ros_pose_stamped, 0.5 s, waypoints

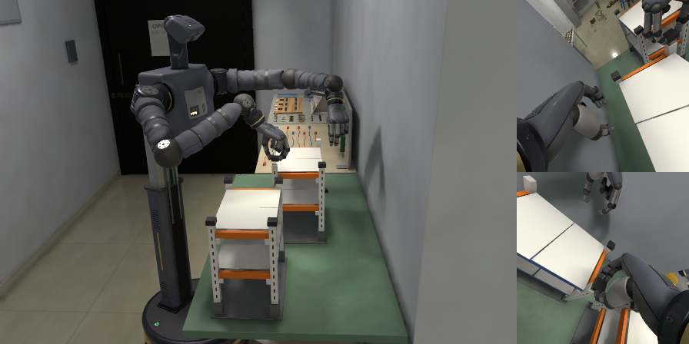R 537 -95 351, -2 0 -100, 89 46 -1, 22, tips 15 29 124, 24 66 125, 6 66 125, -10 43 56, -22 41 51. L 670 114 369, -2 -4 -100, -55 84 -2, 40, tips 15 -19 125, 24 -74 125, 6 -74 125, -10 -40 66, -21 -39 60. Base. Camera 1325 -1472 903, -49 79 -36, 86 52 -4
right_pose: {position: {x: 0.5374, y: -0.0946, z: 0.3510}, orientation: {x: -0.522, y: -0.853, z: 0.005, w: 0.007}}
right_gripper: {position: 0.0218}
right_thumb: {thumb_x: 0.0151, thumb_y: 0.0295, thumb_z: 0.1241}
right_index: {index_x: 0.0237, index_y: 0.0662, index_z: 0.1253}
right_middle: {middle_x: 0.0059, middle_y: 0.0664, middle_z: 0.1249}
right_ring: {ring_x: -0.0100, ring_y: 0.0429, ring_z: 0.0555}
right_little: {little_x: -0.0218, little_y: 0.0415, little_z: 0.0509}
left_pose: {position: {x: 0.6704, y: 0.1137, z: 0.3690}, orientation: {x: 0.286, y: -0.958, z: 0.014, w: 0.014}}
left_gripper: {position: 0.0403}
left_thumb: {thumb_x: 0.0150, thumb_y: -0.0190, thumb_z: 0.1246}
left_index: {index_x: 0.0239, index_y: -0.0743, index_z: 0.1254}
left_middle: {middle_x: 0.0063, middle_y: -0.0742, middle_z: 0.1252}
left_ring: {ring_x: -0.0098, ring_y: -0.0400, ring_z: 0.0658}
left_little: {little_x: -0.0214, little_y: -0.0388, little_z: 0.0596}
base: {forward: 0.0000, left: 0.0000, turn_left: 0.000}

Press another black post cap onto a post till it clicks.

right_pose: {position: {x: 0.5383, y: -0.0953, z: 0.3478}, orientation: {x: -0.522, y: -0.853, z: 0.002, w: 0.005}}
right_gripper: {position: 0.0073}
right_thumb: {thumb_x: 0.0172, thumb_y: 0.0477, thumb_z: 0.1183}
right_index: {index_x: 0.0217, index_y: 0.0562, index_z: 0.1223}
right_middle: {middle_x: 0.0055, middle_y: 0.0580, middle_z: 0.1219}
right_ring: {ring_x: -0.0104, ring_y: 0.0424, ring_z: 0.0557}
right_little: {little_x: -0.0210, little_y: 0.0406, little_z: 0.0515}
left_pose: {position: {x: 0.6699, y: 0.1133, z: 0.3693}, orientation: {x: 0.285, y: -0.958, z: 0.014, w: 0.013}}
left_gripper: {position: 0.0401}
left_thumb: {thumb_x: 0.0151, thumb_y: -0.0185, thumb_z: 0.1247}
left_index: {index_x: 0.0239, index_y: -0.0745, index_z: 0.1255}
left_middle: {middle_x: 0.0056, middle_y: -0.0744, middle_z: 0.1251}
left_ring: {ring_x: -0.0099, ring_y: -0.0400, ring_z: 0.0659}
left_little: {little_x: -0.0211, little_y: -0.0387, little_z: 0.0594}
